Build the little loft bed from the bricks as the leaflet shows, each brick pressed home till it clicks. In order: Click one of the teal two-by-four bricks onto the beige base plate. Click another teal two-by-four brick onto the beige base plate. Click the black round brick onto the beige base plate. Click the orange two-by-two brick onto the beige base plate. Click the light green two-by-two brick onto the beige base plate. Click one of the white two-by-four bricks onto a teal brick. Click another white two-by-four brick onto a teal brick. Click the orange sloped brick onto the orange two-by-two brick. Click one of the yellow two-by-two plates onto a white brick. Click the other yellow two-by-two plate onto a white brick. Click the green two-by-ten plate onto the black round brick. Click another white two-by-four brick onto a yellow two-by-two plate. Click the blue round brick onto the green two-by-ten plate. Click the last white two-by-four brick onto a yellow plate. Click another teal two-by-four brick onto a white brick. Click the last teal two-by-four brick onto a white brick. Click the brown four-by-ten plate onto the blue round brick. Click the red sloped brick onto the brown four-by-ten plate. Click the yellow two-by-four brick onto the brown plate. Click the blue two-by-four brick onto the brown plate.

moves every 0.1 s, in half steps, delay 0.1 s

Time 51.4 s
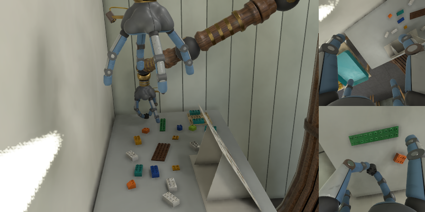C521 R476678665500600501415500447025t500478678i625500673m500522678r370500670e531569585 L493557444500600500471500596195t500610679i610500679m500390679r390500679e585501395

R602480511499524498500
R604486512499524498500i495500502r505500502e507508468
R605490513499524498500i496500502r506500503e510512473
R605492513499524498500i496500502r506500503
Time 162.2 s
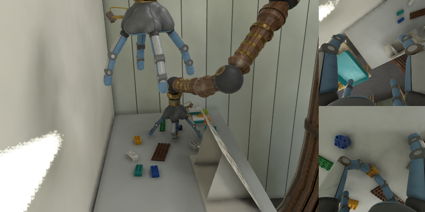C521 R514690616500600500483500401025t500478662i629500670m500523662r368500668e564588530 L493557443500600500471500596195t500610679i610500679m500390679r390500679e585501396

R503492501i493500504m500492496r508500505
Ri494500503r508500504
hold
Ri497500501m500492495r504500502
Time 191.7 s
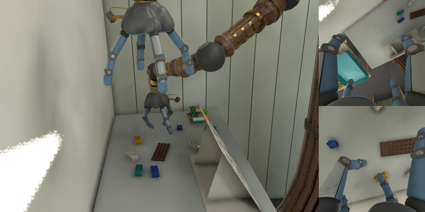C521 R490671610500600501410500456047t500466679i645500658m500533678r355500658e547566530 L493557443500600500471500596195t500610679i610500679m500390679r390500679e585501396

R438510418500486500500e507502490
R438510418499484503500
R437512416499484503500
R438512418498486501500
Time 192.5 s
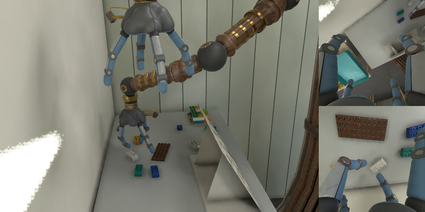C521 R463677574501600501422501438047t500466679i645500658m500533678r355500658e548565528 L493557443500600500471500596195t500610679i610500679m500390679r390500679e585501395

R491508489
R499504498
hold
R503500501498500501500
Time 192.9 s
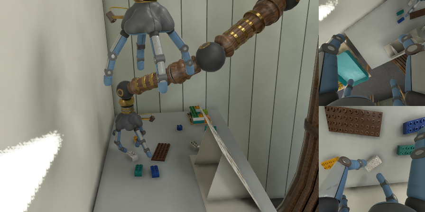C521 R460679571500600501422501437047t500466679i645500658m500533678r355500658e547566530 L493557443500600500471500596195t500610679i610500679m500390679r390500679e585501395

hold
hold
hold
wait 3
R503504501
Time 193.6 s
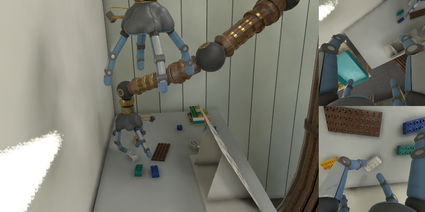C521 R460679571500600500422500437047t500466679i645500658m500533678r355500658e547566530 L493557443500600500471500596195t500610679i610500679m500390679r390500679e585501395

R503510501500498500500
R503518501
R502522499
R504524498
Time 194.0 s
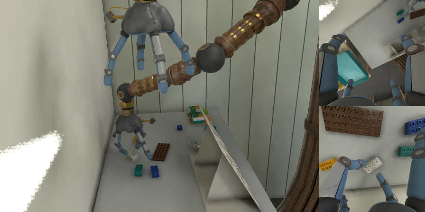C521 R460683571500600501423501436047t500466679i645500658m500533678r355500658e547567531 L493557443500600500471500596195t500610679i610500679m500390679r390500679e585501395

R503522501
R503516503
R503510503
hold
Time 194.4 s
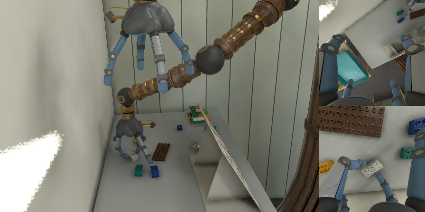C521 R460687571500600501423501436047t500466679i645500658m500533678r355500658e547570533 L493557443500600500471500596195t500610679i610500679m500390679r390500679e585501395

R501500502
hold
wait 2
Rt500505500m500496500
R503500501
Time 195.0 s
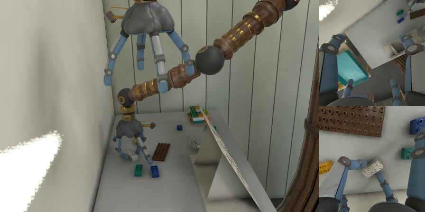C521 R460688571500600501423500436047t500466679i645500658m500533678r355500658e547570534 L493557443500600500471500596195t500610679i610500679m500390679r390500679e585501395

Rt500505500m500496500
Rt500505500m500496500
Rt500505500m500496500
Rt500505500m500496500
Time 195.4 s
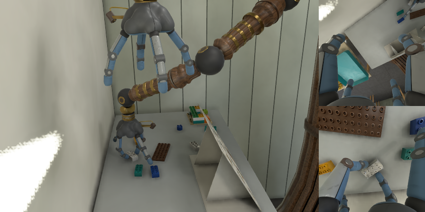C521 R460688571500600501423500436037t500473679i645500658m500529679r355500658e547570534 L493557443500600500471500596195t500610679i610500679m500390679r390500679e585501395

Rt500505500m500496500
Rt500505500m500496500
Rt500504498i500500499m500494497
R502496499t500511493i497500502m500483490r503500502
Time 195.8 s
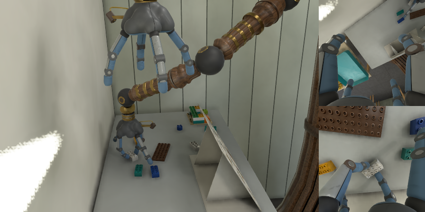C521 R460688571500600501423500436029t500478680i645500658m500526679r355500658e547570534 L493557443500600500471500596195t500610679i610500679m500390679r390500679e585501395

R502492499t500518488i494500505m500473483r507500506
R503482501t500520488i493500505m499472483r509500507
R503470503i494500504r507500505
R503464503i496500503r505500504
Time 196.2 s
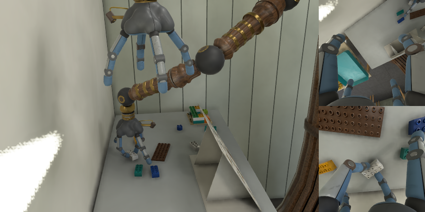C521 R460686570500600500423500436025t500479678i635500667m501524678r364500666e547569533 L493557443500600500471500596195t500610679i610500679m500390679r390500679e585501395

R503470503r502500501
R508480507500498500500i501500499e500502500
R522480523500494500500
R538476540500488500500r505500503
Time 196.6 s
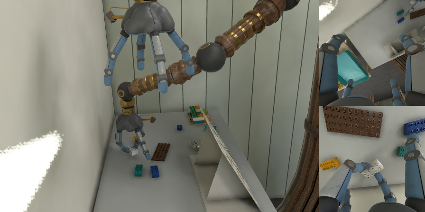C521 R461680571500600500423500436025t500479678i629500671m501524678r371500671e548567530 L493557443500600500471500596195t500610679i610500679m500390679r390500679e585501395

R557472557500482500500
R575476571500476500500r506500503
R581480580500474500500e515516493
R579484580499476498500r503500502e513520500
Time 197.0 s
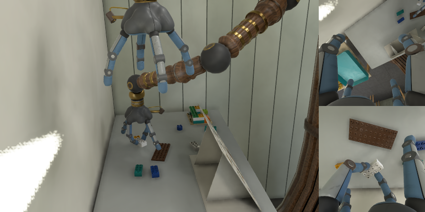C521 R473675583499600500433500426025t500479678i624500674m501524678r376500673e551566524 L493557443500600500471500596195t500610679i610500679m500390679r390500679e585501395

R579486580501476497500r505500502e510522507
R578488579501474497500e509524509
R581490580501474497500r502500501e507528515
R581490580500474500500r503500501e505530520
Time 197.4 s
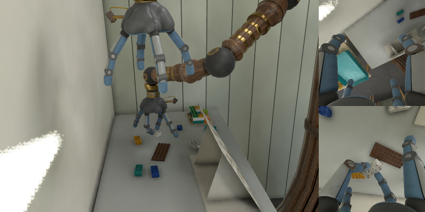C521 R490672600499600500448500414025t500479678i624500674m501524678r382500676e555571524 L493557443500600500471500596195t500610679i610500679m500390679r390500679e585501395

R581490580500476500500e505532524
R581492581501476497500e503536530
R581494581501474497500e503540536
R579496580500474500500e505542540
